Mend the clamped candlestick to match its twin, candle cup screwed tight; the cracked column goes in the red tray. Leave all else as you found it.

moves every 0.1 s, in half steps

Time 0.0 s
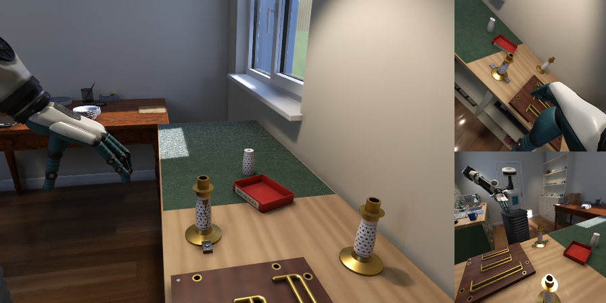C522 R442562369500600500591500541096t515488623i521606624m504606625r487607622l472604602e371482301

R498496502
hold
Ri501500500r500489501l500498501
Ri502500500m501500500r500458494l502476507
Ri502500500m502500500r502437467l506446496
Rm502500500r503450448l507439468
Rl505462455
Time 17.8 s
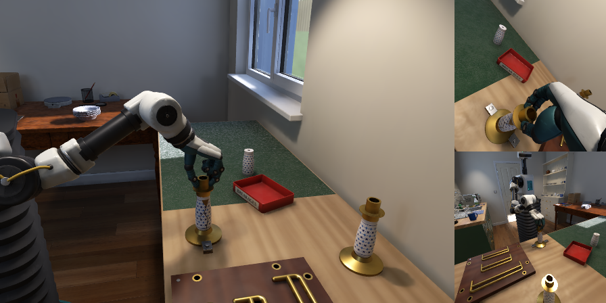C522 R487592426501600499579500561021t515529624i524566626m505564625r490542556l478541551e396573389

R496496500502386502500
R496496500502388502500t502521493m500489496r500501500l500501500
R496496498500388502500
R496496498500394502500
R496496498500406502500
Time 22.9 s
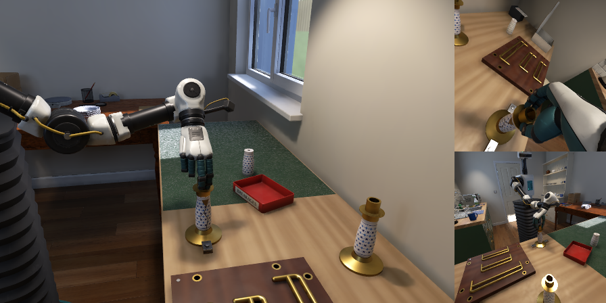C522 R487592426500600499523499403026t515526625i524567626m506567626r490541566l478539559e405560428

R498498500500492500500t500503499i500498499m500499499
R496496500500480500500t501509497i500496498m500496498r500500498l501500499
R496496500500462500500t501516496i499493498m500493497r500500497l501500497
R496496500502430500500t501520494i499490497m500491496
R496496500502404500500t500515496i499492498m500493498r500500497l501500497
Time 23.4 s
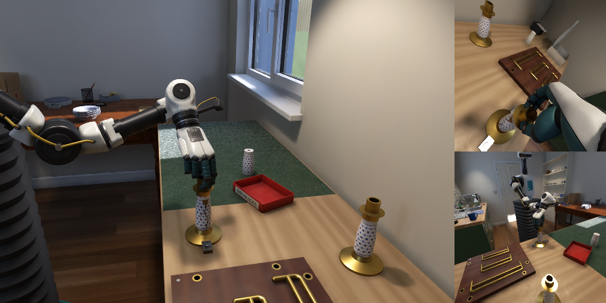C522 R486592426500600500555501416022t516528624i524566625m506565625r490541563l479539557e401566425

R496496500500388500500r500500497
R496496500500384498500t500513496m500494498l500500498
R496496500500384498500t500515496m500493497r500500497l500500498
R496496500500384500500t501516495i498491498l500500498
R498496500500384500500t501517495m500492497r500501497l500501498
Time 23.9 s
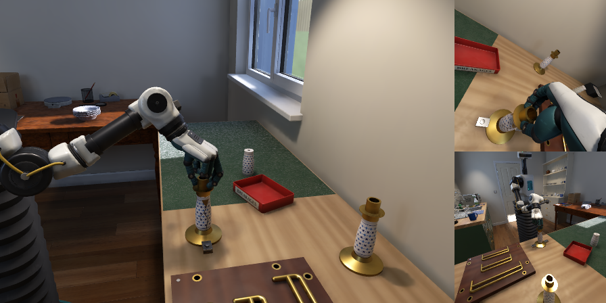C522 R486592426500600500600500498022t516529624i524566625m506566625r490540559l479539553e392576406

R498496500500382500500i498490497l500501498
R496496500502384500500t500516495r500501498
R496496500502384502500i499491497l500501499
R498496500502384502500
R498496500500384502500r499501499l500501499
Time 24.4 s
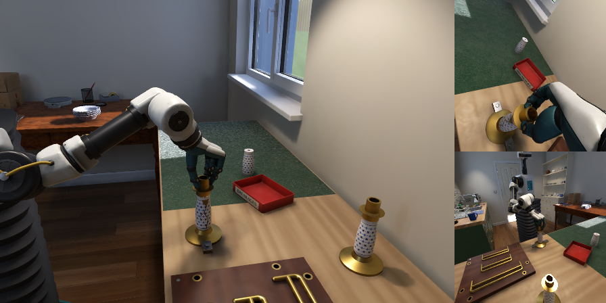C522 R487592426500600499556500583022t515528624i524566625m506566625r490542557l478541551e400569384

R498496500502386502500
R498496500502390502500
R498496500502402500500
R496496500500414498500t502517495r500501499
R496494500500424498500
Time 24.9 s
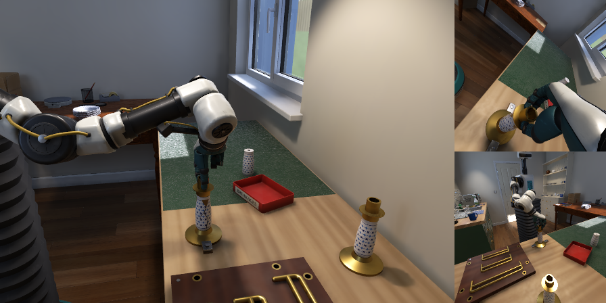C522 R487592426500600500477500597022t515528624i524566625m506566625r490543556l478542551e416553394

R496494500500446500500
hold
hold
hold
hold
R496496500498506500500t501515496i499492498m500493498
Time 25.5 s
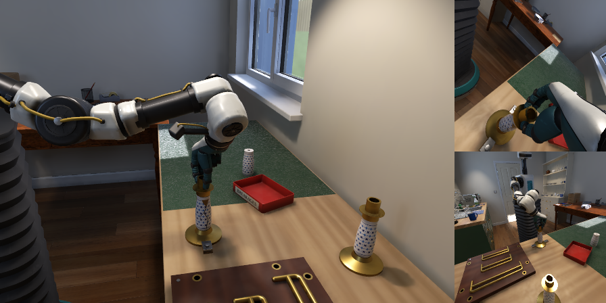C522 R487592426500600500460499592022t515528624i524566625m506566625r490543556l478542551e421545401

R496496500498518500500t500506498i499497499m500497499
R496496498500544500500t500499500i500501500m500501500
R496496498500568498500t500497500i500503500m500503500
R494496498500590498500t501497500i500503500m500503500
R496496500500604500500
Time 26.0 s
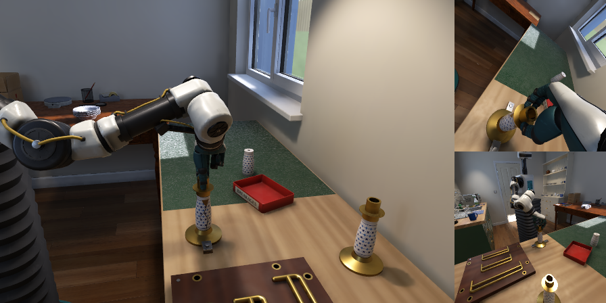C522 R487592426500600499501501600028t515526624i524569625m507569625r490543556l478542551e413557390

R496496502502612500500
R496496504502614500500
R494498506500616500500
R496498506500616500500
R496496504500618500500t500499500r500498502l500499502
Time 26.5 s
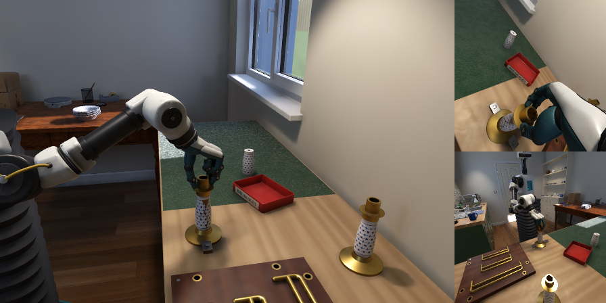C522 R486592426499600500583500556030t515525624i524570625m507570625r490543556l478542551e397572388

R498496502500618500500r500499504l500499503
R498498502498620500500r500497505l501498506
R498500502498622500500i500501500m500501500r500499506l500500504
R498498504498624502500r500500504l500500502
R498498504498626502500r500500504l500500502
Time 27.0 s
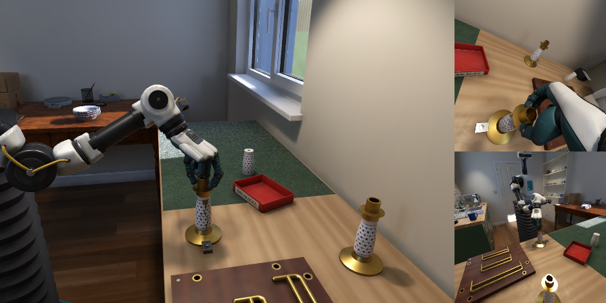C522 R486592426500600501591500459031t515524624i524570625m507570625r490540563l478540556e393575413

R498496504498626502500r500500502
R498498504498626502500r500500502
R496496502498608502500l501500501
R496494502498564500500r500500501l501500501
R496494500498524500500
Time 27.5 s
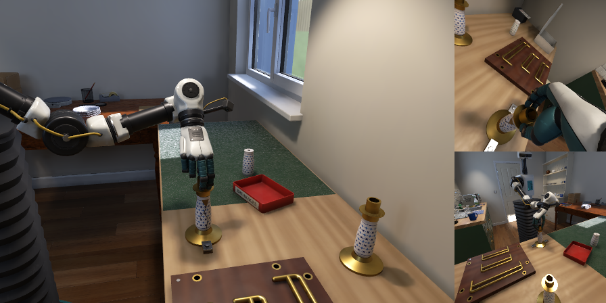C522 R487592427501600500524500403032t515524624i524571625m507571625r490540566l479540558e405560428

Rl500499501
hold
Rt500502500i500497500m500497500
R496498502500498500500t500503500i500496500m500495500
R496498502500496500500i500496500m500495500
